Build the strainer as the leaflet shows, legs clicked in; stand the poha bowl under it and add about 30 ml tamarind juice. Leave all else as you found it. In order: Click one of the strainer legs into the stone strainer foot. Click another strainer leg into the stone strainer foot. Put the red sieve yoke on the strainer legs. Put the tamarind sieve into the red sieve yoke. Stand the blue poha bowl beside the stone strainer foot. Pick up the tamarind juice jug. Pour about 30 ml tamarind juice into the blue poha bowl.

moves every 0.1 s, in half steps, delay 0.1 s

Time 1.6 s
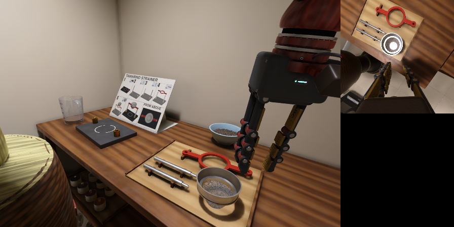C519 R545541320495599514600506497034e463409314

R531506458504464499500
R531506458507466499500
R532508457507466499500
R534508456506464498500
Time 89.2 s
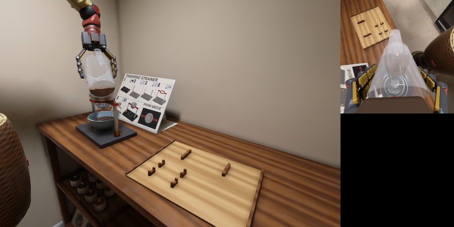C519 R429521438520590462413499450113e365400390

R527530474485502490500
R517522480489502492500
R509512486493500495500
R505504493496500497500
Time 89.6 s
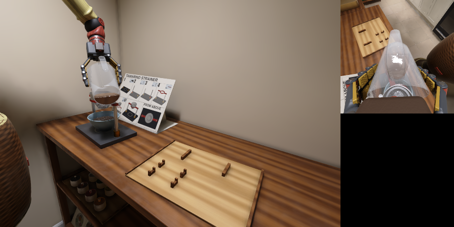C519 R435527433525585453412499452113e370404397

hold
hold
hold
hold
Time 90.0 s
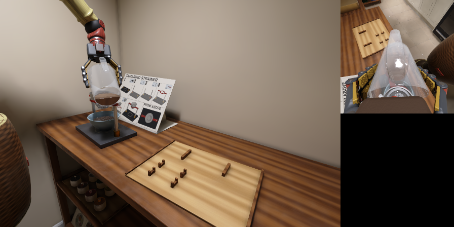C519 R435528433525584452412499452113e371405398

hold
R499496498
hold
hold
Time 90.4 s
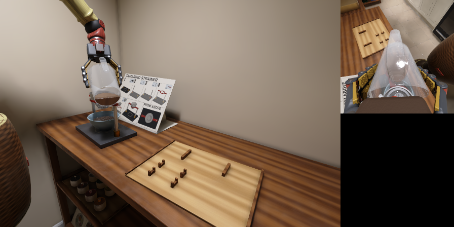C519 R435528433525584452412499452113e371405398

hold
hold
hold
hold
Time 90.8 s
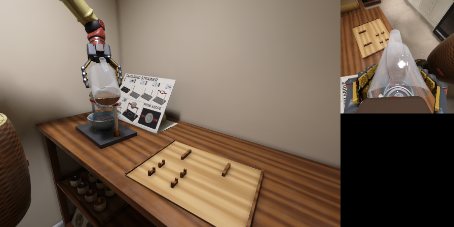C519 R435528433525584452412499452113e371405398

hold
hold
R501496497497500499500
R501496497496500497500
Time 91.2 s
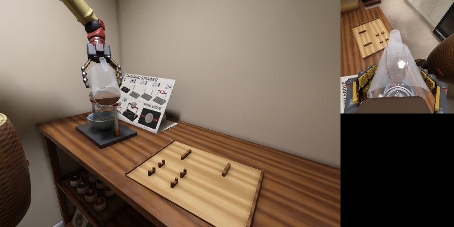C519 R435528433525584452412499452113e371405398

R499494498493502495500
R499492498490502494500
R500492500490500494500
R499492498490500494500
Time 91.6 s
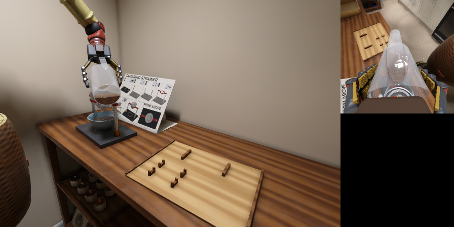C519 R435527433528580447412500453113e371406400

R497492499491502496500
R499494498491502496500
R499494498494500497500
R499492498495500498500
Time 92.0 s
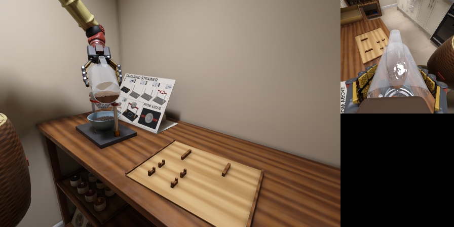C519 R435527433530576442411500454113e372408404

R499490498496500497500
R499492498496500497500
R499494498494500497500
R500492500
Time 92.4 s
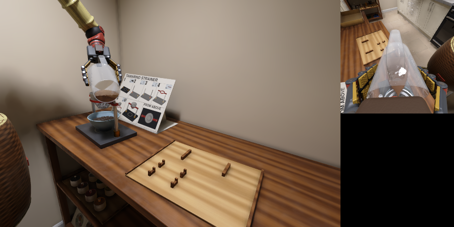C519 R434526434531573440411500454113e372408405

R500492500496500497500
R499492498496500497500
R498494496496500497500
R499496498497500499500
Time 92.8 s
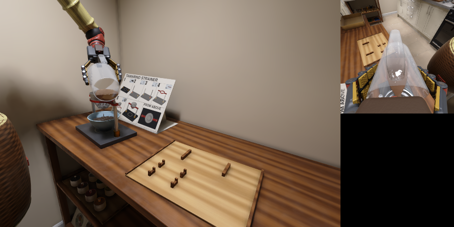C519 R434525434532571437411500454113e372409407

hold
R501496497
hold
hold
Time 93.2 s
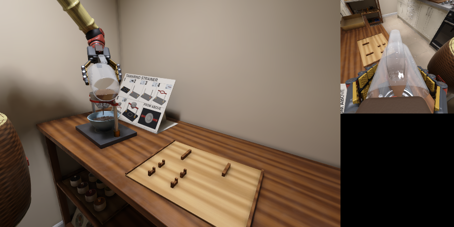C519 R434525434532570437411500454113e372410408

hold
hold
hold
hold
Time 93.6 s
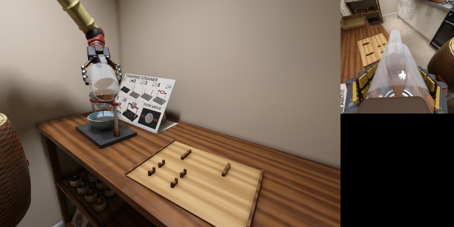C519 R434525434532570437411500454113e372410408

hold
hold
hold
hold
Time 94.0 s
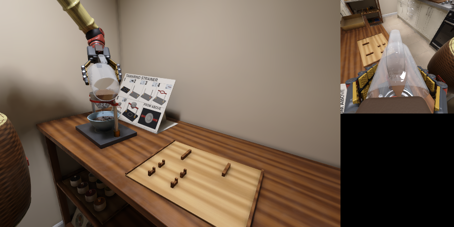C519 R434525434532570437411500454113e372410408

hold
hold
hold
hold
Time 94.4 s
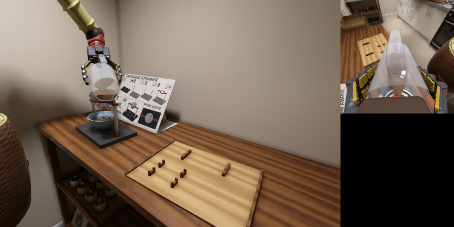C519 R434525434532570437411500454113e372410408

hold
hold
hold
hold
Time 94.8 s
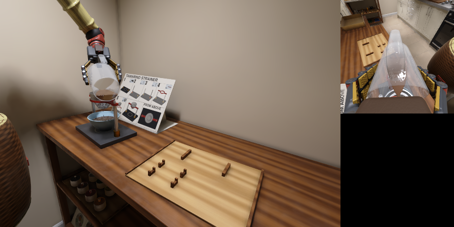C519 R434525434532570437411500454113e372410408

hold
hold
hold
hold
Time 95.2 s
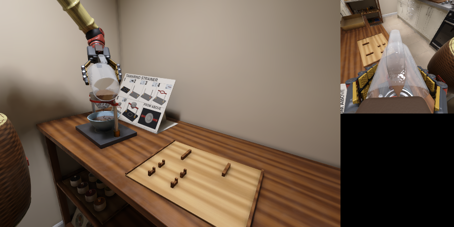C519 R434525434532570437411500454113e372410408

R500498496503500501500
R502502495506500503500
R502506492513500507500
R504508491515500508500
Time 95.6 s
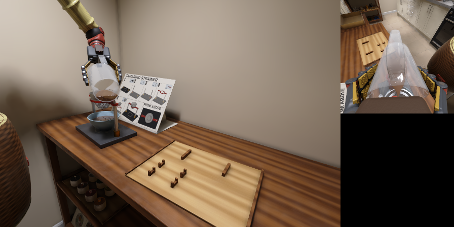C519 R434526434531573439411500454113e372409406

R504506491513500507500
R503502494509500504500
R501500497505500502500
hold
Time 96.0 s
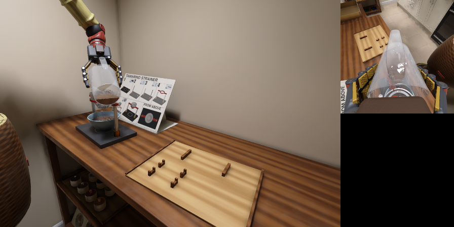C519 R435528433528579446411500454113e372407402

hold
hold
R500496496
hold
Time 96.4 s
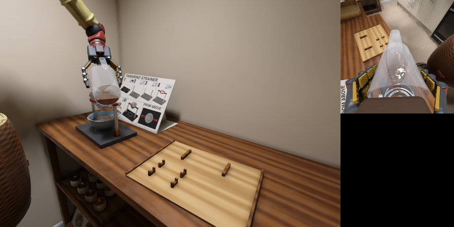C519 R435528433528579446411500454113e372407402

R500496496
R499496494
hold
hold
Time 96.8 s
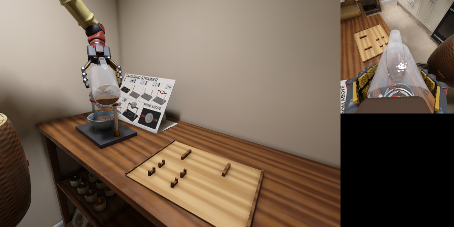C519 R435528433528579446411500454113e372407401

R501496497
hold
hold
hold
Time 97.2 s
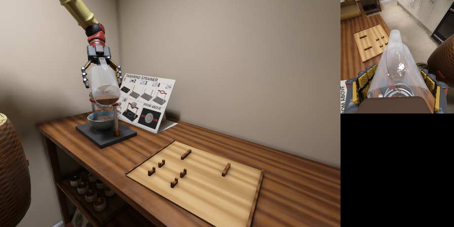C519 R435528433528579446411500454113e372407401

hold
hold
hold
hold
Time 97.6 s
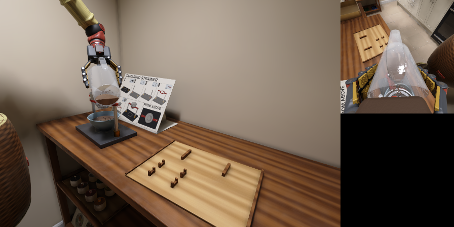C519 R435528432528579446411500454113e372407401

hold
R493492499503498501500
R484486500506498503500
R469478501510496506500
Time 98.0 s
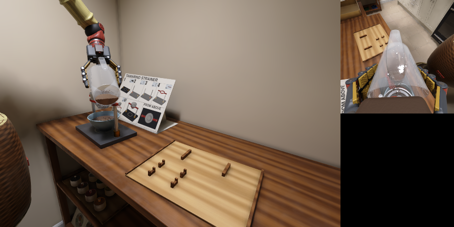C519 R434528433528580447412500453113e371406401

R456472503515496510500
R439468510521494514500
R427466516526492515500
R419470523527492517500
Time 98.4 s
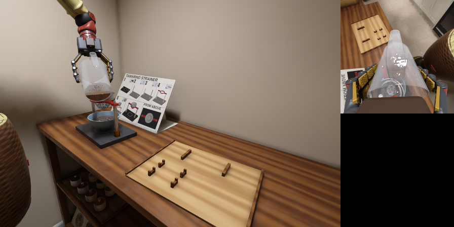C519 R423522435524588459414499449113e364401392

R416476529526492520500
R417484535526492520500
R418490541527492522500
R420498545527492522500
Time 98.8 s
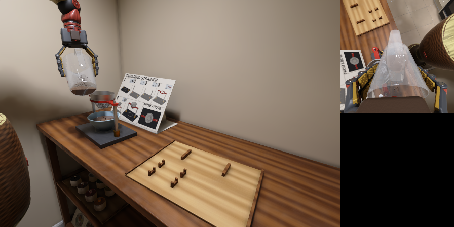C519 R405519442514597479418499443113e355396379

R421504547527492522500
R422512548527492522500
R423516552528492523500
R429524554527492524500
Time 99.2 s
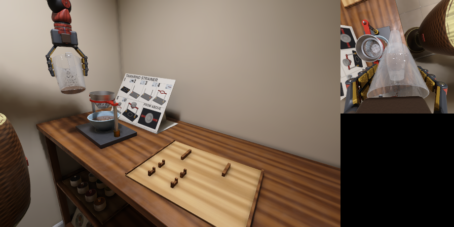C519 R388521452500600499422499437113e351395374

R434528555527490524500
R439536555527490524500
R441540556527492524500
R448548555524492524500
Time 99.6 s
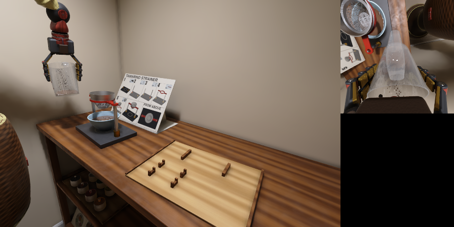C519 R374528465482597516427498431113e352396377

R455552556523492522500
R466558555519492519500
R473564551516492517500
R481570549511492512500
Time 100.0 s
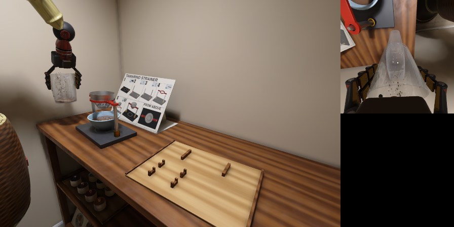C519 R365541477467590528432498426113e358402389

R488572545508492507500
R496572539506492503500
R503572530503494501500
R505566522502496499500
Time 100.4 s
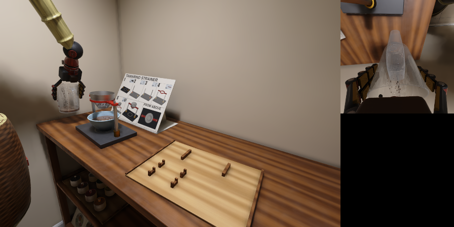C519 R362557487460587529438498422113e364413405

R506560515502496499500
R506548508
R504536500
R502524499
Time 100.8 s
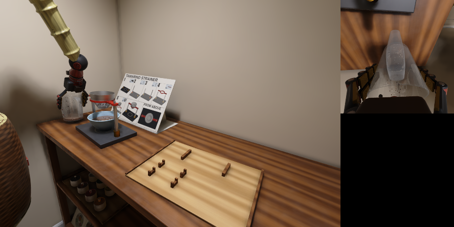C519 R364570491460587528440498420113e368422415

R501516497500500500500
R501508497
R501502497
hold
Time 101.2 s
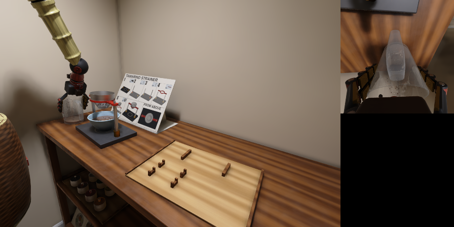C519 R364573491460587528440498420113e369426418

hold
R501496497
hold
hold
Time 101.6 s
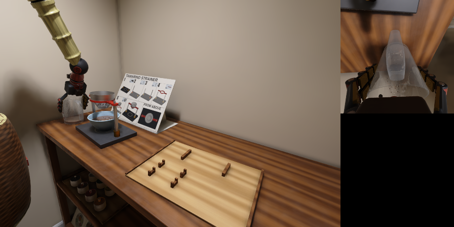C519 R364573491460587528440498420113e369426418

hold
hold
hold
hold
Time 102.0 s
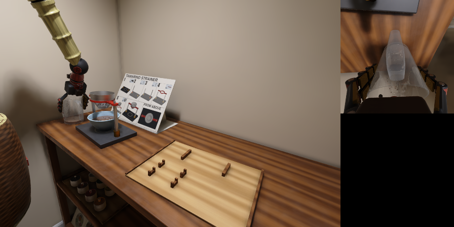C519 R364573491460587529440498420113e369426418

hold
R501496497500500500519
hold
hold
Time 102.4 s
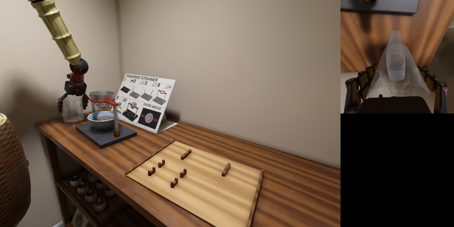C519 R364573491460587529440498420113e369426418

hold
hold
hold
hold
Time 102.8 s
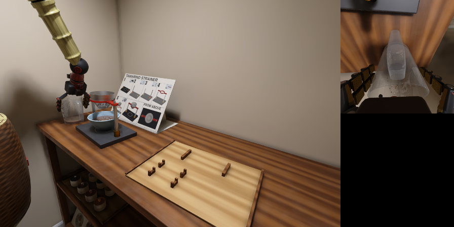C519 R364573491460587528440498420131e369426418

hold
hold
R502492495
R507484492
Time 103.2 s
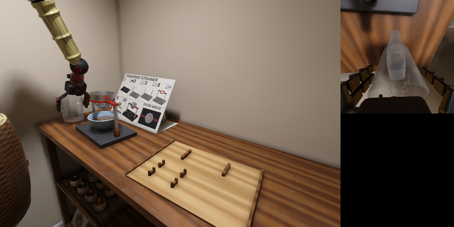C519 R364573491460587528440498420132e369426418

R514470488
R518460483
R522450482
R524440481
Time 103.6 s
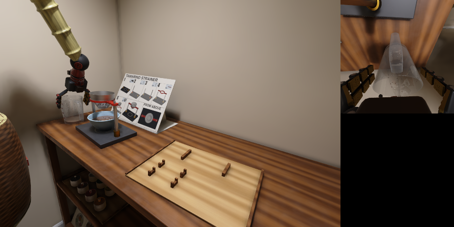C519 R367567489460587529440498420132e369422414

R525434480
R525428480
R527420479
R528416481
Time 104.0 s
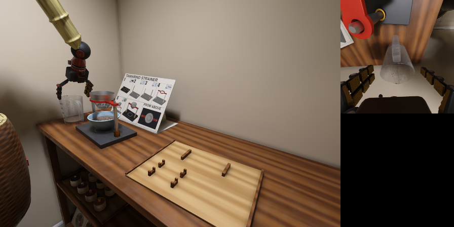C519 R372553485460587529439499420132e368414405

R525422482
R520434483
R514452488
R508468494
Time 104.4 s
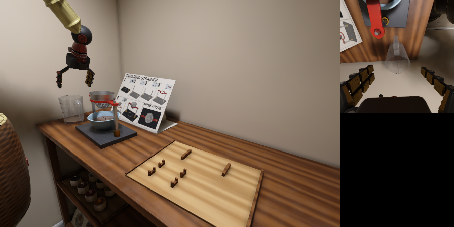C519 R377538481460587529439499420132e366407396

R504484495
hold
hold
hold
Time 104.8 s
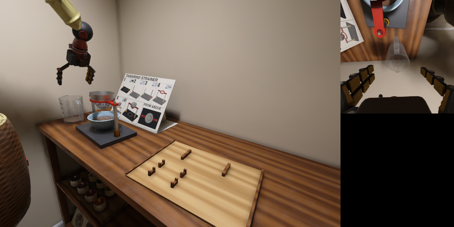C519 R378535481460587528440498420132e365405394

hold
hold
R499496498
hold
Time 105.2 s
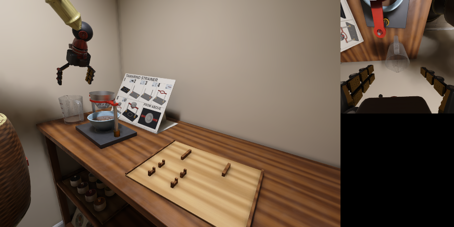C519 R378535481460587528440498420132e365405394

hold
R501496497
hold
hold
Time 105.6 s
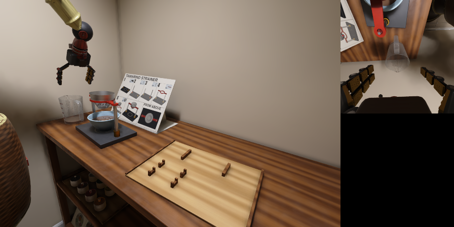C519 R378535481460587528440498420132e365405394

hold
hold
hold
hold
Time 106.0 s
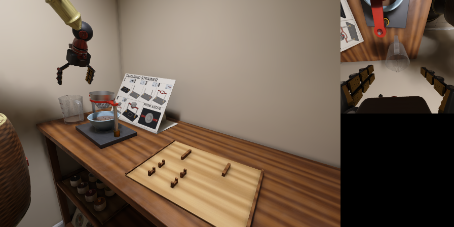C519 R378535481460587528440498420132e365405394

hold
hold
hold
hold
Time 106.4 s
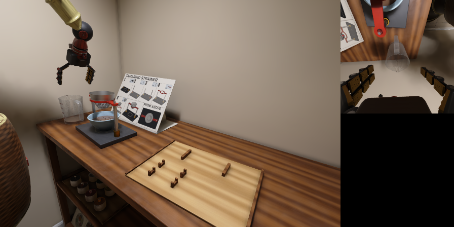C519 R378535481460587528440498420132e365405394

hold
hold
hold
hold
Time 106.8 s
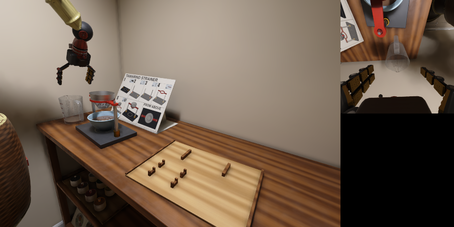C519 R378535481460587528440498420132e365405394

done
